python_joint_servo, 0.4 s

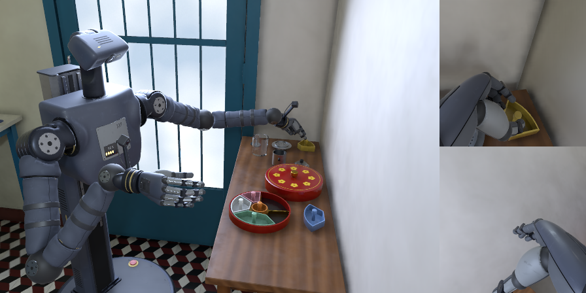R joints 25 26 -21 139 1 -62 105, 534 -114 301, 66 74 -12, 74 -62 25, 96, tips 15 -12 123, 21 106 124, 4 106 125, -13 107 122, -28 104 102. L joints 8 62 14 66 12 -58 114, 469 834 70, 65 31 -69, 43 -91 0, 20, tips 15 -22 124, 15 -71 126, 7 -43 74, -10 -40 66, -21 -39 60. Torso joints 593. Camera 1035 -767 786, -49 76 -43, 83 55 1
right.servo_j([0.430, 0.452, -0.360, 2.422, 0.013, -1.076, 1.834])
right.gripper.move(0.096)
right.move_thumb(0.015, -0.012, 0.123)
right.move_index(0.021, 0.106, 0.124)
right.move_middle(0.004, 0.106, 0.125)
right.move_ring(-0.013, 0.107, 0.122)
right.move_little(-0.028, 0.104, 0.102)
left.servo_j([0.144, 1.077, 0.242, 1.154, 0.215, -1.019, 1.984])
left.gripper.move(0.020)
left.move_thumb(0.015, -0.022, 0.124)
left.move_index(0.015, -0.071, 0.126)
left.move_middle(0.007, -0.043, 0.074)
left.move_ring(-0.010, -0.040, 0.066)
left.move_little(-0.021, -0.039, 0.060)
torso.move(0.593)

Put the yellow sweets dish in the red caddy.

left.servo_j([0.204, 1.039, 0.191, 1.076, 0.170, -0.959, 1.991])
left.gripper.move(0.008)
left.move_thumb(0.015, -0.030, 0.124)
left.move_index(0.015, -0.061, 0.126)
left.move_middle(0.006, -0.043, 0.074)
left.move_little(-0.021, -0.039, 0.059)
